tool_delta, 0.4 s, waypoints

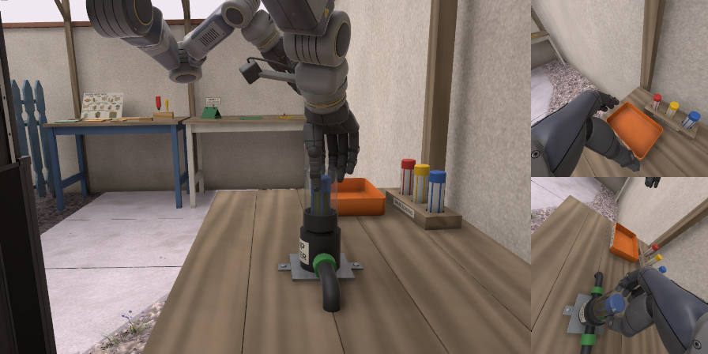R 88 148 655, 0 100 0, 31 0 95, 46, tips 16 16 124, 22 78 125, 3 77 126, -12 70 122, -28 73 109. L 102 11 977, 43 88 -21, -43 0 -90, 96, tips 15 12 123, 21 -106 124, 4 -106 125, -13 -107 122, -28 -104 102. Base. Camera 1156, 0 22 98, 100 2 0

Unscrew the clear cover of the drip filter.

R500501499500500430485t501528493i499485497m501490498r500500500l500500500 L500499501500500500500 B500500500
